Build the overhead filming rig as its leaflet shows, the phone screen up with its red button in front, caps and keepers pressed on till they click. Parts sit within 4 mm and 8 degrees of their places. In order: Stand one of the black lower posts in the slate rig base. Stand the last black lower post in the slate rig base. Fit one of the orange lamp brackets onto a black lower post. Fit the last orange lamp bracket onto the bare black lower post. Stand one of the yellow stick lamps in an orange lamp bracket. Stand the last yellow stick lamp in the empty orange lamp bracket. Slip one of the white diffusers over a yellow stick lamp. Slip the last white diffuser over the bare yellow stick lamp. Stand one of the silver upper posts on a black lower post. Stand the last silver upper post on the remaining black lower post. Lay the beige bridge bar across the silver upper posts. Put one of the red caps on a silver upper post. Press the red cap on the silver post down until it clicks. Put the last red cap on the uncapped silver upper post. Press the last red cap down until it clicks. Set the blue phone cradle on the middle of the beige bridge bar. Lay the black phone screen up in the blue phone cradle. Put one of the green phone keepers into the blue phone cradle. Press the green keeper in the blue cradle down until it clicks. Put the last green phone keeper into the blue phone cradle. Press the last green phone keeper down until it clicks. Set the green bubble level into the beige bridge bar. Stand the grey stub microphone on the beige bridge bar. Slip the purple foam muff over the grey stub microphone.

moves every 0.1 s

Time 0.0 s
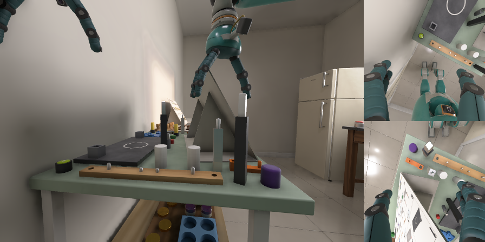C504 R524482331499600500404499471126t500425646i512574647m488574647e594431305 L439464307500600500595500530126t500575645i512426647m488426647e494431262 E483504

Rt500501500i500499500m500499500 Lt500499500i500501500m500501500
R502495498498495499500t500509500i500491500m500491500 L505498503499497500500t500491500i500509500m500509500
R506489495494486498500t500512500i500488500m500488500 L512496508496493499500t500488500i500512500m500512500
R509487493491479496500t500511499i500489499m500489499 L521498515493488497500t500489500i500511500m500511500
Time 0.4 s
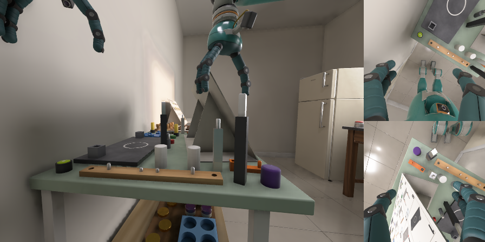C504 R526479330502600495409499458111t500435646i512563647m488563647e594431305 L443463310501600496593501537111t500565646i512436647m488436647e493431263 E483504

R511490492489476494500t500508499i500490499m500490499 L529505521490482495500t500492500i500511500m500511500e489501510
R511492491489475493500t500506500i500489500m500489500 L532510523488478493500t500494500i500511500m500511500e484492508
R511493490490474492500t500506500i500488500m500488500 L532510523488477492500t500494500i500511500m500511500e478483507
R510494490491474491500t500506500i500488500m500488500 L530508521489476491500t500494500i500511500m500511500e474480507
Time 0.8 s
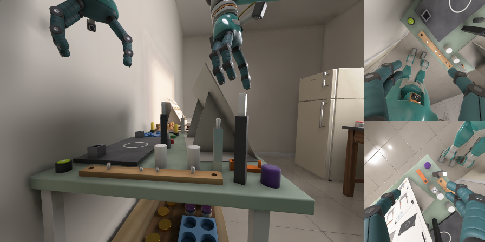C504 R531475325517597483432499427089t500444646i512550647m488550647e590430307 L457466319514597481577501564090t500557646i512449647m488449647e486428267 E483504

R509494491492474490500t500507500i500488500m500488500 L529507520490475489500t500493500i500511500m500511500e474486509
R508494491493474489500t500508500i500488500m500488500e485492503 L527508520491475488500t500492500i500511500m500511500e476494512
R507494490494474489500t500509500i500488500m500488500e484482497 L526509521491476488500t500492500i500511500m500511500e479500512
R505493489495474488500t500509500i500488500m500488500e483474492 L525509522493475487500t500491500i500512500m500512500e483504512
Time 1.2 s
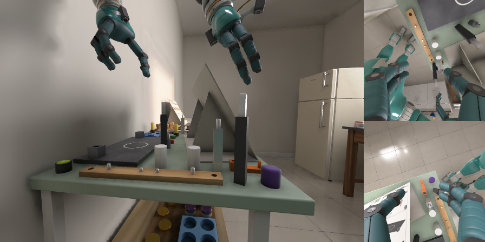C504 R535473321539591485465499406065t500453646i512535647m488535647e584426308 L469470328538590477549501587068t500547646i512463647m488463647e476425271 E483504

R504493488496474488500t500509500i500488500m500488500e482473490 L523509523494475486500t500491500i500512500m500512500e489510511
R503495491498481491500t500509500i500494500m500494500e487481492 L520509525495475485500t500491500i500512500m500512500e492512510
R501498496499492496500t500512500i500495500m500495500e494491496 L518510528497475485500t500489500i500506500m500506500e495514509
Rt500512500i500496500m500496500 L514510533498475485500t500488500i500504500m500504500e496517510
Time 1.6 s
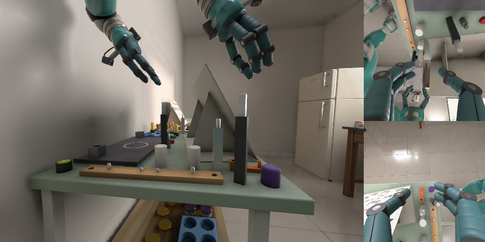C504 R536471318551586492486499401044t500466646i512526647m488526647e579418305 L478474340563577491514501599044t500535646i512474647m488474647e472430276 E483504

R500500500500500500500i500499500m500499500 L509510537499475485500t500488500e495518511
Rt500507498i500492498m500492498 L505509537500478486500t500493498i500507498m500507498e494518510
R500500500t500504500i500499500m500499500 L502509535501481489500t500496500i500501500m500501500e494517509
Rt500507498i500495499m500495499 L501510527502486492500t500498500e498516507
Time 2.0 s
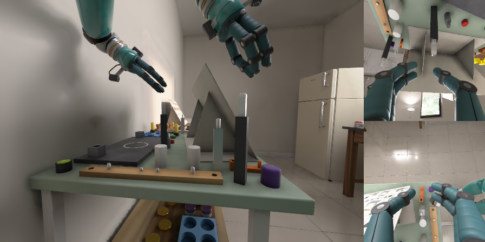C504 R536471318551586493487499401031t500474645i512522646m488522646e579418304 L480477356575564512483501599031t500526645i512478646m488478646e469438281 E483504

Rt500515495i500490497m500490497 L500512516502491495500e501512505
Rt500500501i500502501m500502501 L500511508i500499500m500499500e501507502
L500505503501498499500e501504502
Ri500507502m500507502
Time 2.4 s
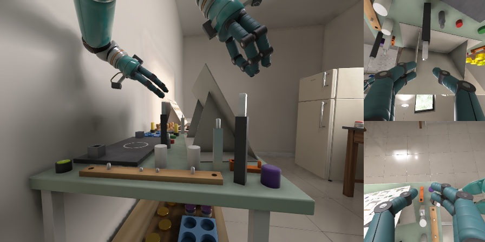C504 R536471318551586493486499401028t500477645i512522647m488522647e579418304 L480480359577562518477500597032t500525646i512476647m488476647e469442282 E483504

L500500499500500500500
hold
Rt500499500 L500506500
L500515501
L501525501
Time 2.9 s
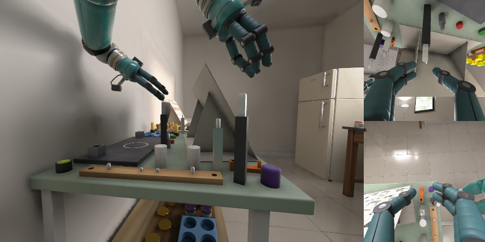C504 R536471318551586493486499401032t500475646i512524647m488524647e579418304 L480483359577562517478500597032t500525646i512476647m488476647e470443282 E483504

L501531500500499500500
L501534500
L500535500
L500532500
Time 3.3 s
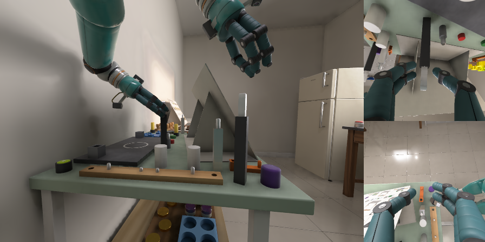C504 R536471318551586493486499401032t500475646i512524647m488524647e579418304 L481497359577562518477501597032t500525646i512476647m488476647e471450283 E483504

L500528501500499500500
L500522500
L500516500
L500510500
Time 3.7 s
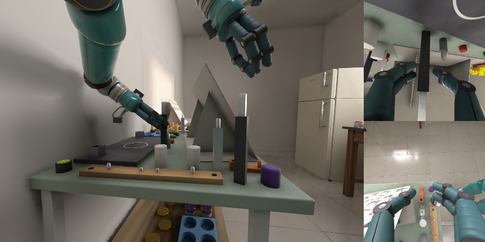C504 R536471318551586493486499401032t500475646i512524647m488524647e579418304 L481507359577562519476501597032t500525646i512476647m488476647e471455284 E483504

hold
L501501500
hold
L500500500t500499500i500501500m500501500
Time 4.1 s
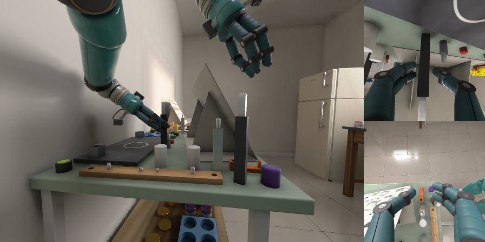C504 R536471318551586493486499401032t500475646i512524647m488524647e579418304 L481509359576562519476501597032t500525646i512476647m488476647e471456284 E483504

Lt500490500i500509500m500509500
Lt500497499i500502499m500502499
Lt500494498i500505499m500505499
Lt500495500i500505500m500505500
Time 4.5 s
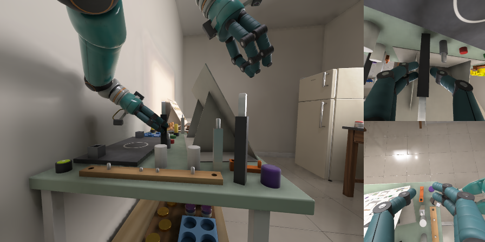C504 R536471318551586493486499401032t500475646i512524647m488524647e579418304 L481509359576562519476501597021t500519645i512481646m488481646e471456284 E483504

Lt500497501i500504501m500504501
Lt500501500i500499500m500499500
Lt500497499i500502499m500502499
Lt500493497i500505498m500505498
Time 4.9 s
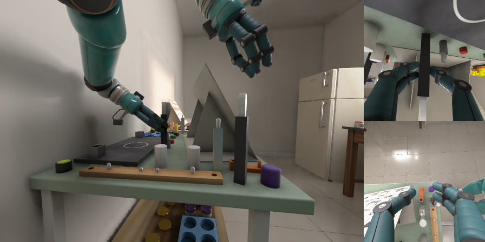C504 R536471318551586493486499401032t500475646i512524647m488524647e579418304 L481508359576562519476501597018t500518645i512482647m488482647e471456284 E483504

Lt500490496i500507497m500507497
Li500507497m500507497
L500493500500499500500t500491497i500508498m500508498
L500483500500498500500i500508498m500508498
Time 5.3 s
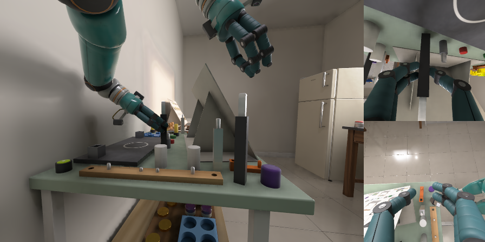C504 R536471318551586493486499401032t500475646i512524647m488524647e579418304 L481508359576562519475501597015t500516645i512483646m488483646e472455284 E483504

L498472502500493500500
L495465506500487500500
L487465516500480500500
L478471529500474500500e504490496
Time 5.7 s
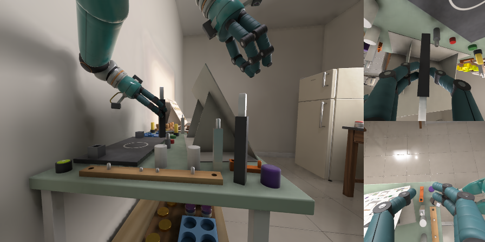C504 R536471318551586493486499401032t500475646i512524647m488524647e579418304 L478494363572562533458501591015t500516645i512484646m488484646e476447281 E483504

L471483538500469500500e501499500
L468495543500466500500
L468502545500465500500
L468504544500466500500
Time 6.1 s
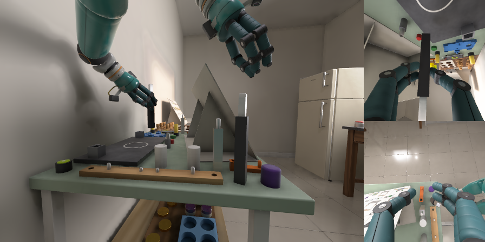C504 R536471318551586493486499401032t500475646i512524647m488524647e579418304 L464490381548562562421501561015t500516645i512484646m488484646e475448281 E483504

L469504541501469500500
L472504538501473500500
L476503533500478500500
L480503528500483500500
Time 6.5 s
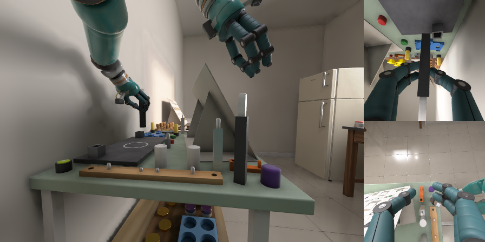C504 R536471318551586493486499401032t500475646i512524647m488524647e579418304 L451491398521562576403501525015t500516645i512484646m488484646e469453285 E483504

L485506520501489501500
L491511512501494501500
L496509506500497500500
L499504502
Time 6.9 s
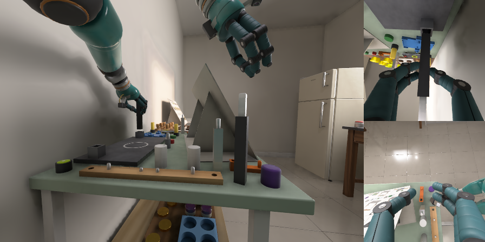C504 R536471318551586493486499401032t500475646i512524647m488524647e579418304 L447495404512562578401501514015t500516645i512484646m488484646e463457287 E483504

hold
L500501500
hold
hold
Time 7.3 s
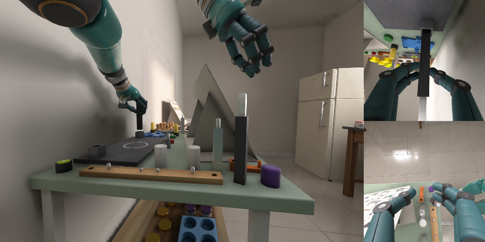C504 R536471318551586493486499401032t500475646i512524647m488524647e579418304 L446495404512562578401501514015t500516645i512484646m488484646e463458287 E483504

L500501500501499500500
L500502499
L501503499500499501500
L501504500
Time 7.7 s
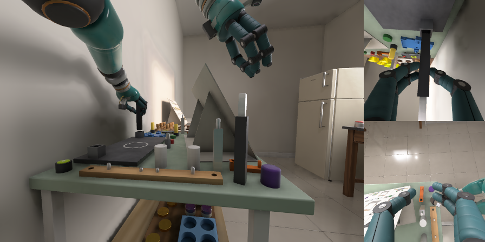C504 R536471318551586493486499401032t500475646i512524647m488524647e579418304 L446496404510561579401500513015t500516645i512484646m488484646e464458287 E483504

L501505500
L500505500
L500505500
L500505500
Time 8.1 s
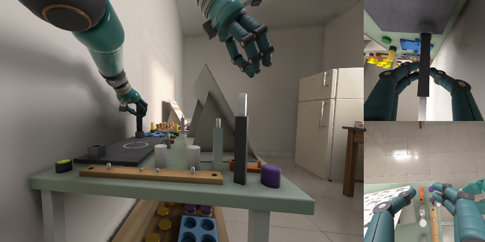C504 R536471318551586493486499401032t500475646i512524647m488524647e579418304 L446498404510561578401500512015t500516645i512484646m488484646e465459287 E483504

L500505499
L500505499
L500505500
L500505500
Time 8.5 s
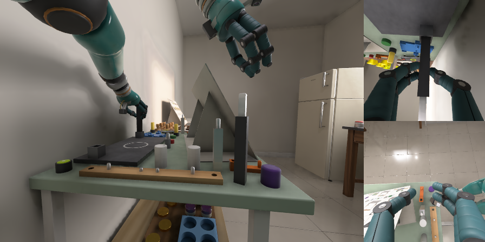C504 R536471318551586493486499401032t500475646i512524647m488524647e579418304 L447500404510561578401500513015t500516645i512484646m488484646e465460287 E483504

L499505500
L500505500
L500505500
L500505500
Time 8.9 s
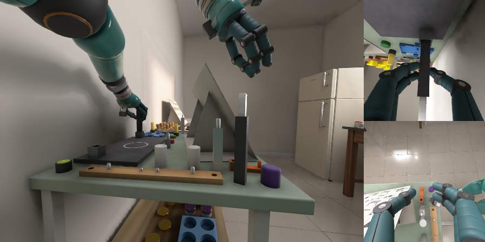C504 R536471318551586493486499401032t500475646i512524647m488524647e579418304 L447502404510561578401500513015t500516645i512484646m488484646e465461287 E483504

L500505500
L500505500
L500505500
L500505500
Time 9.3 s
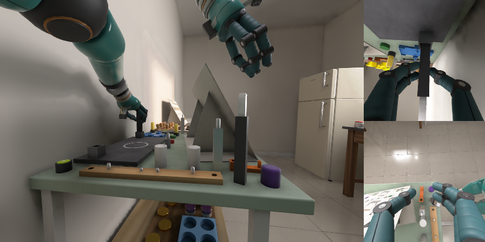C504 R536471318551586493486499401032t500475646i512524647m488524647e579418304 L446505404510561578401500512015t500516645i512484646m488484646e465462287 E483504

hold
L500503500500500500500
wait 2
L500501500500500500500t500493497i500505498m500505498
L500500500t500498500i500502500m500501500
L500499500t500501500i500499500m500499500
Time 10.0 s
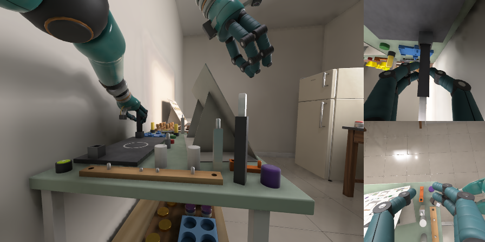C504 R536471318551586493486499401032t500475646i512524647m488524647e579418304 L446505404510561579401500512016t500517645i512483646m488483646e465462287 E483504

L500497500t500502500i500498500m500498500
L500487501t500503500i500497500m500497500
L500473501t500504500i500496500m500496500
L500461500
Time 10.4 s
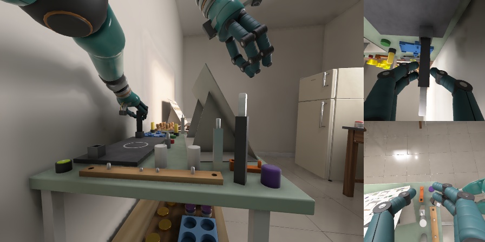C504 R536471318551586493486499401032t500475646i512524647m488524647e579418304 L446499404510561579401500512023t500520645i512480647m488480647e465460287 E483504

L500453498t500503500
L500445496499500501500i500498500
L502442490498500501500i500499500m500499500e500468494
L506447474495500501500
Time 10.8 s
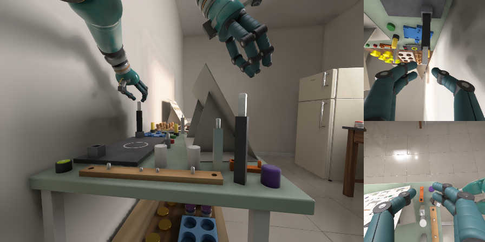C504 R536471318551586493486499401032t500475646i512524647m488524647e579418304 L447476402509562578401499512028t500523645i512478647m488478647e465449285 E483504

L511455458492500501500
L514459451489500501500
L513460450488500501500
L512460450487500502500
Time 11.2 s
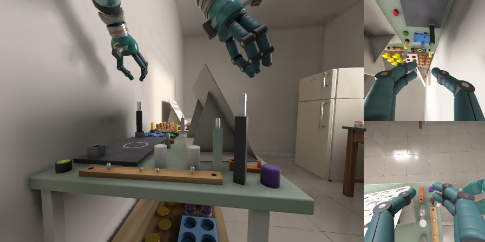C504 R536471318551586492486499401032t500475646i512524647m488524647e579418305 L452458382509572569401500512028t500523645i512478647m488478647e477436276 E483504

L512460450486500502500
L512460451486500502500
L512461452487500502500e504480487
L512463455488501501500
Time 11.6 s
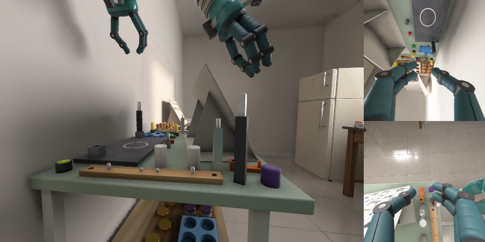C504 R536471318551586493486499401032t500475646i512524647m488524647e579418304 L457441361506584555401499512028t500523645i512478647m488478647e482426269 E483504

L511467459490501501500
L508472466492500501500
L507478472494500501500
L505487479495500501500
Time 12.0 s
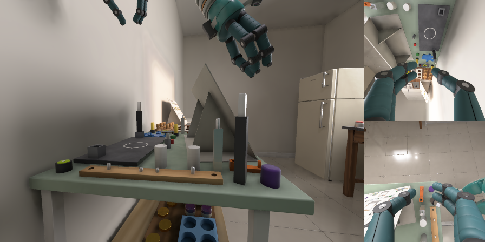C504 R536471318551586493486499401032t500475646i512524647m488524647e579418305 L461428345505589545401500513028t500523645i512478647m488478647e483420264 E483504

L505495486
L503499493
hold
hold
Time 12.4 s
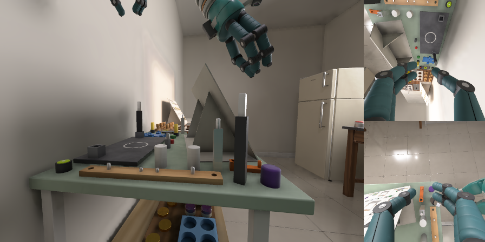C504 R536471318551586493486499401032t500475646i512524647m488524647e579418304 L462427341505590542401499513028t500523645i512478647m488478647e484421263 E483504

hold
hold
hold
R500501500 L499498500e499502504
L499495499e499502505
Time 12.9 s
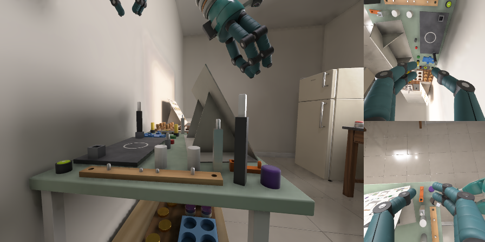C504 R536472318551586493486499401032t500475646i512524647m488524647e579418304 L462427341505590542401499513028t500523645i512478647m488478647e484422264 E483504

Re499495501 L500492499e498496503
R500501500e499493501 L501489500e498491501
R500501500e499489501 L501486500e498488501
Re498487501 L500484499e498486501
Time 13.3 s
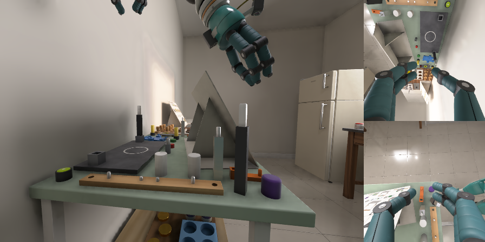C504 R536477318551586493486500401032t500475646i512524647m488524647e579420304 L463426340505590542401499513028t500523645i512478647m488478647e483424264 E483504

Re498485501 L500481499e498484500
Re498484500 L500480500e497482500
R500501500e497483500 L500478500e497480499
Re496483500 L500479499e498479498
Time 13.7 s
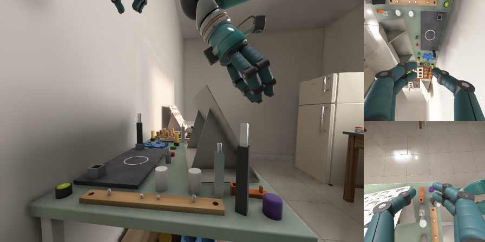C504 R537487317551586493486500401032t500475646i512524647m488524647e578423303 L463426339505590542401499513028t500523645i512478647m488478647e482425263 E483504

R500501500e496481499 L499478499501500500500e498478497
Re495482498 L500479500e497479497
Re495483498 L500481500e496480497
R500500500e495483498 L500482500e496480497
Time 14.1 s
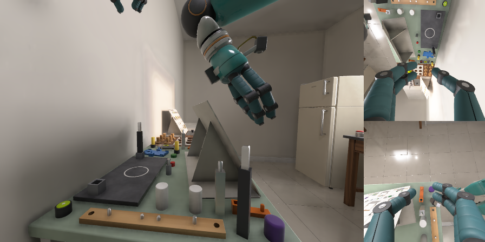C504 R537497316551586493486500401032t500475646i512524647m488524647e576425301 L463428337505590543401499513028t500523645i512478647m488478647e481426260 E483504

Re495485497 L500484501e496482497
R501499500e496487497 L500487501e495484497
Re497490497 L500493501499500500500e495488498
R500499500e498492497 L499495501e496491499
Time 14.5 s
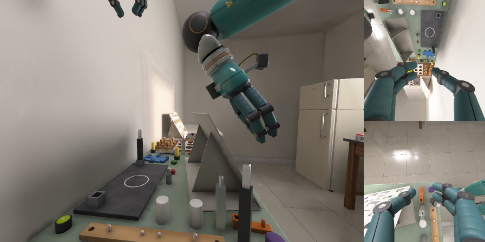C504 R537505315551586492486499401032t500475646i512524647m488524647e574428299 L464431337505590542401499513028t500523645i512478647m488478647e480427258 E483504

R500498500e499493497 L499497502
Re500498499 L500501502500500499500
hold
R500499500
